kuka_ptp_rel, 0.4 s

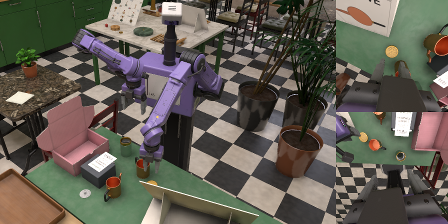R joints 140 29 73 113 102 100 -136, 356 -44 304, 0 0 -100, 0 -100 0, 83. L joints 145 -12 13 98 17 -53 40, 504 113 123, 0 0 -100, 20 -98 0, 40. Torso joints 717. Base. Camera 1367 506 1089, -77 -29 -57, -38 92 4

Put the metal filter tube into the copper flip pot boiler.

R: PTP_REL {A1 -6.47, A2 6.64, A3 -8.59, A4 11.84, A5 -8.54, A6 -12.43, A7 7.97}
R: GRIP(78.0)
L: PTP_REL {A1 -3.92, A2 0.64, A3 0.28, A4 0.44, A5 -3.74, A6 5.31, A7 13.17}
L: GRIP(76.0)
